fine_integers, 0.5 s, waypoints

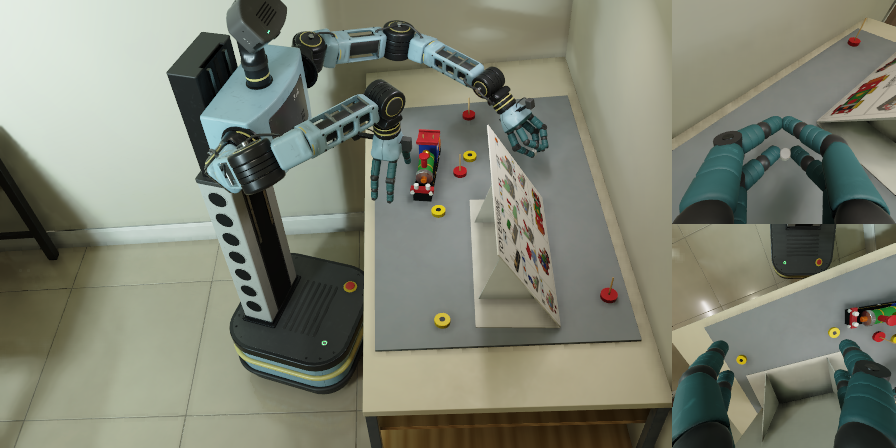R 433 -130 1075, 0 0 -100, 0 100 0, 112, tips 19 -66 131, 19 66 131, -19 66 131, -19 -66 131. L 706 256 887, 70 -32 -64, -41 -91 0, 0, tips 19 4 131, 19 -9 131, -19 -11 131, -19 14 131. Base. Camera 890 -1253 2213, -34 60 -72, 92 36 -13
43317,-13023,107507,-3,-31387,1,11170,1858,-6586,13115,1857,6571,13121,-1857,6571,13121,-1857,-6570,13121,70624,25599,88709,26335,-5704,12366,0,1864,427,13060,1857,-853,13078,-1857,-1095,13063,-1857,1432,13089,0,0,0

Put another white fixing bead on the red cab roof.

43315,-13025,107511,-4,-31389,-2,11170,1858,-6583,13117,1857,6567,13123,-1857,6567,13123,-1857,-6567,13123,50819,23159,94604,23311,-10722,10845,55,1864,203,12926,1857,-398,12907,-1857,-554,12875,-1857,957,12925,-2,-5,-1
